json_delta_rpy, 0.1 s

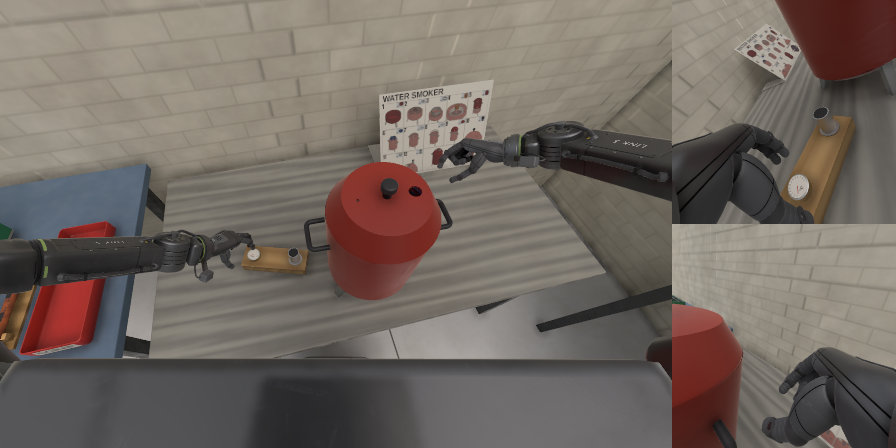R 547 -259 343, -17 55 -82, 80 56 21, 18, tips 13 18 105, 13 61 105, 5 37 62, -8 34 55, -18 33 50. L 427 263 133, -2 -11 -99, -81 59 -5, 60, tips 12 -3 105, 20 -75 106, 5 -75 105, -8 -34 55, -18 -33 50. Base. Head 0 59. Camera 122 0 817, 51 0 -86, 0 -100 0

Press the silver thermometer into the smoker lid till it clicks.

{"right": {"grip": 0.23}, "left": {"position": {"x": 9.5, "y": -1.8, "z": -9.3}, "rotation": {"roll": 1.1, "pitch": -0.6, "yaw": -2.3}}}
